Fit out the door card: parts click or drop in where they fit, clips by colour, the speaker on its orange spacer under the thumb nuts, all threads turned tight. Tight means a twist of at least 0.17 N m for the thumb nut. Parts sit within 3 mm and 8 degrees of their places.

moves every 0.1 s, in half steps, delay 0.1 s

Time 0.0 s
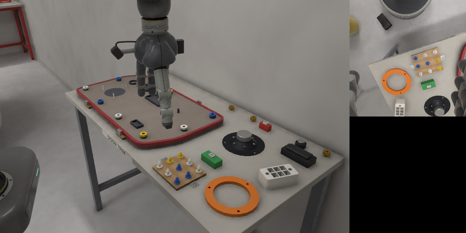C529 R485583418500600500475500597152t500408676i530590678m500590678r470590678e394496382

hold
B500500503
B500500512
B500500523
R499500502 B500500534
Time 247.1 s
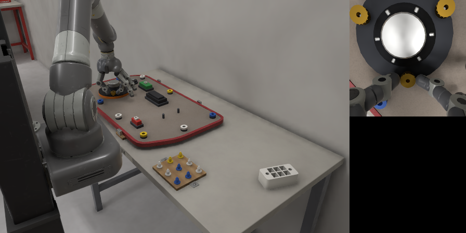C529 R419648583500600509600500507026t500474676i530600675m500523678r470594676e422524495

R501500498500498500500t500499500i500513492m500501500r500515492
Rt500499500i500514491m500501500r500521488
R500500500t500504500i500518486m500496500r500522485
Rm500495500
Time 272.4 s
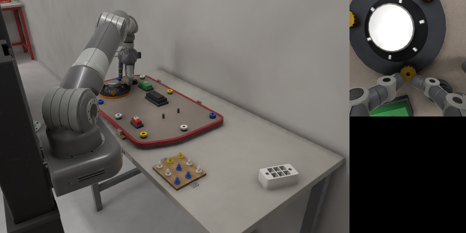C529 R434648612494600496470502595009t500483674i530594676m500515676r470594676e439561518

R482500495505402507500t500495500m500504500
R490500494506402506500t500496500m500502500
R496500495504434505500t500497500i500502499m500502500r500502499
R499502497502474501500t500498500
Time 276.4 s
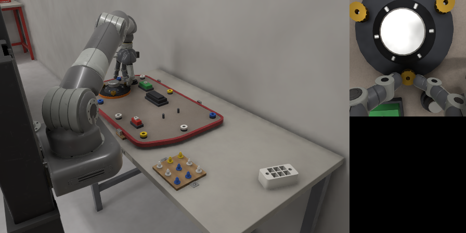C529 R432648612493600495453501588016t500479675i530603673m500518677r470602674e439561518

hold
hold
R491498495498522499500
R491498495497540498500
R491498495497528501500
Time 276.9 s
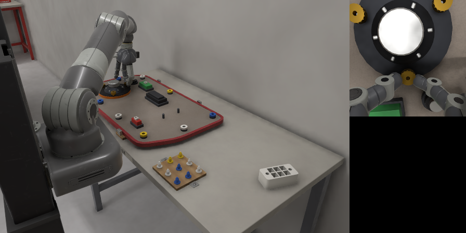C529 R432648612494600495460502592016t500479675i530604673m500518677r470602674e438561518

hold
R490498497499502502500
hold
Rt500519492i500503498m500472487r500505497
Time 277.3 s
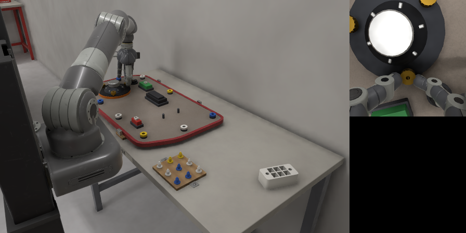C529 R433648612493600495472502596016t500479675i530604673m500518677r470602674e438560518

Rt500506498i500501499m500490497r500502499
R489496496t500499500i500501500m500501500r500501500
Rt500498500m500502500r500499500
R492496498t500497500m500502500
R498484499t500496500m500503500
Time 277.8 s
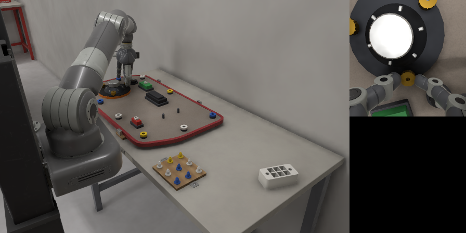C529 R431648611493600495472503596021t500477676i530603674m500521678r470602674e438560518

R502470497t500487500i500510493m500512500r500512493
R511458485500506500500t500480500i500514491m500520500r500516489
R523454472500514500500t500476500i500516488m500525500
R540464454500524500500i500511491r500506496
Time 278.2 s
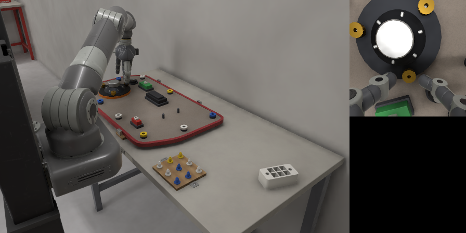C529 R432642610493600495474503596041t500466676i530611668m500531678r470611668e438556516

R554480437500532500500r500512490
R558492430499536497500i500505496
R558496430499536497500i500503497e536434445
R557498429500536500500i500505496e533442445
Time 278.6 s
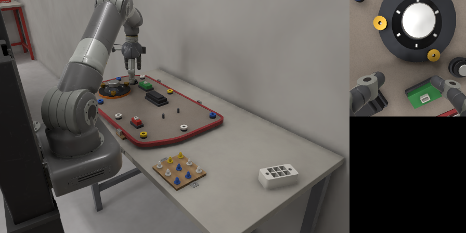C529 R443637597493600498497502600076t500450676i530619662m500549678r470621660e445538505

R558500430500536500500i500505496
R557500429498536499500i500505496r500501499
R557502429498536499500i500504496
R558502430500534500500
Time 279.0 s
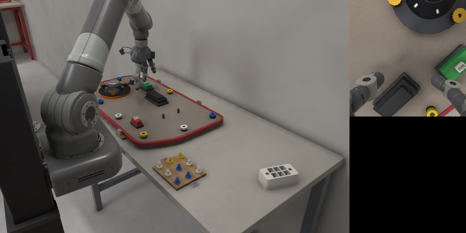C529 R455637582493600500525502597077t500449676i530623659m500549678r470624657e451526493

R558500430500534500500i500502498
R557500431498536499500i500504496
R556502430498536499500
R557502431498536499500
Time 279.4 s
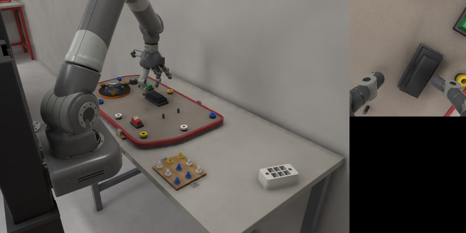C529 R468637566494600502551501586077t500449676i530622660m500549678r470625657e453517482

R558502430498536499500i500503497
R557502429498534499500
R556502430498534499500
R557500431499536497500
